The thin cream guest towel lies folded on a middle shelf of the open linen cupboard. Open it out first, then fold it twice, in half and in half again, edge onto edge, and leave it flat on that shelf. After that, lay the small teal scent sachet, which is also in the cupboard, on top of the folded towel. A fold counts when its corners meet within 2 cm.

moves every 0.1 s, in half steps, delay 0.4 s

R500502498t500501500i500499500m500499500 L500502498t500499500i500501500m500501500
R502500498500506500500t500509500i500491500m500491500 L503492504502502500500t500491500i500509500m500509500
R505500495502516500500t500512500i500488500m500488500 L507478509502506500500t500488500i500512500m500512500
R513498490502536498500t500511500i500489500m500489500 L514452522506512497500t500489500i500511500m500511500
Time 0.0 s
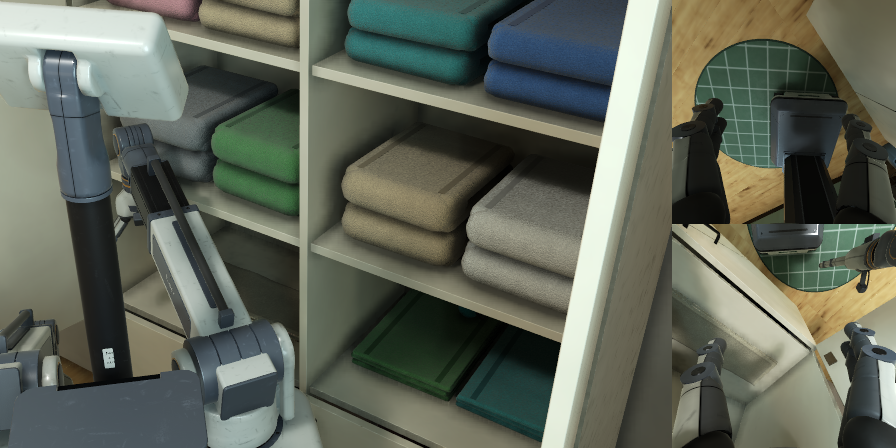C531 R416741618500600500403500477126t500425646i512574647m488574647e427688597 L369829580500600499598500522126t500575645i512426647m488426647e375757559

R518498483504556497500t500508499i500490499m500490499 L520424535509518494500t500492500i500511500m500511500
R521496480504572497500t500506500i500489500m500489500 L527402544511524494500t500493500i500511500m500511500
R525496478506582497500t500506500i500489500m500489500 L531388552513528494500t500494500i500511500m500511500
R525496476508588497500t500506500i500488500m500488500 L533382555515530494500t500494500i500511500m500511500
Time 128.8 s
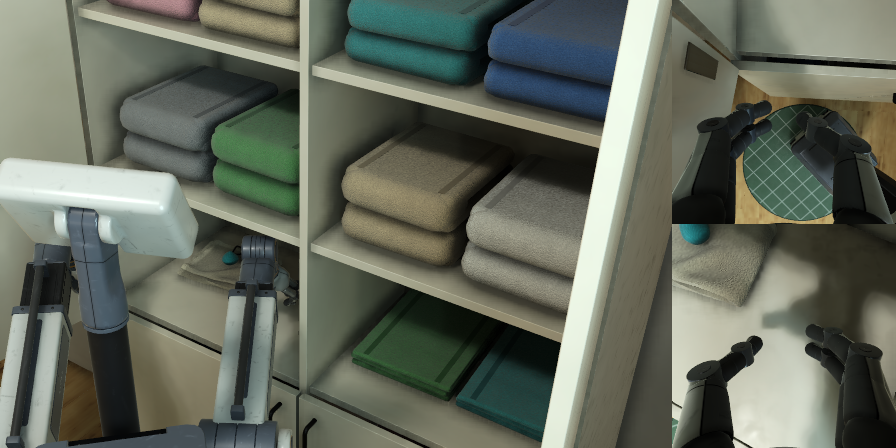C531 R478782640505583556600497495048t500467646i512532647m488532647e475741582 L390775620520593531585500447026t500522645i512479647m488479647e381729578

hold
hold
hold
hold
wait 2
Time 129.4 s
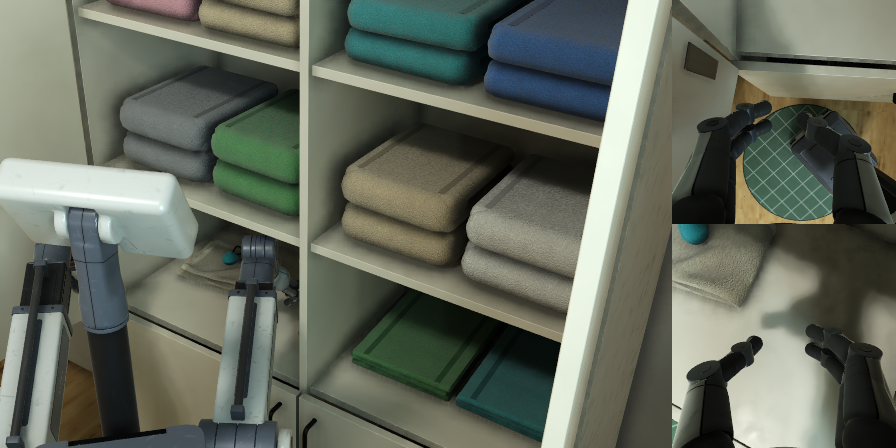C531 R478782640505583556600497495048t500467646i512532647m488532647e475741582 L390775620520593531585500447026t500522645i512479647m488479647e381729578

hold
hold
hold
hold
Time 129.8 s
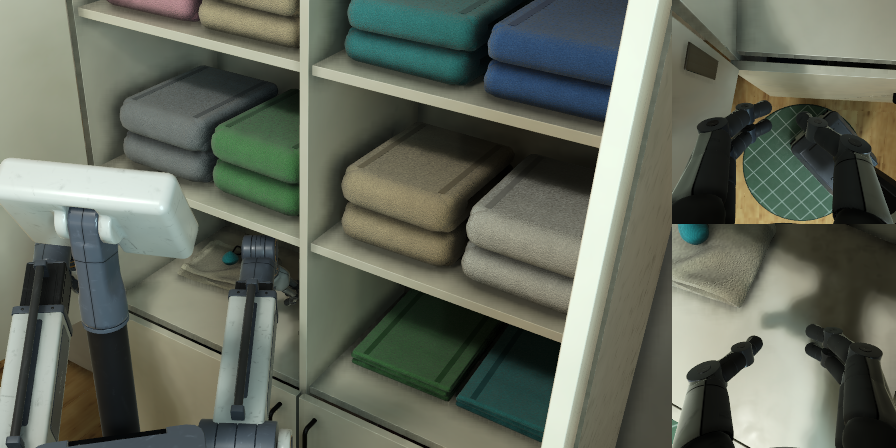C531 R478782640505583556600497495048t500467646i512532647m488532647e475741582 L390775620520593531585500447026t500522645i512479647m488479647e381729578

hold
hold
hold
hold
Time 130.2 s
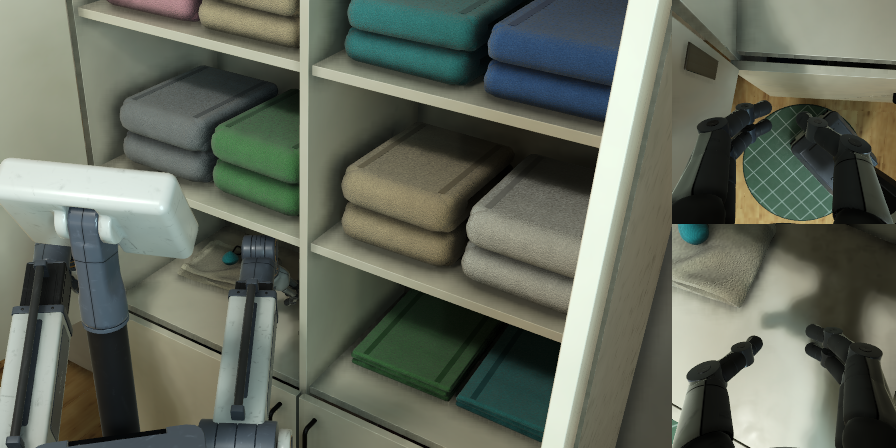C531 R478782640505583556600497495048t500467646i512532647m488532647e475741582 L390775620520593531585500447026t500522645i512479647m488479647e381729578

done
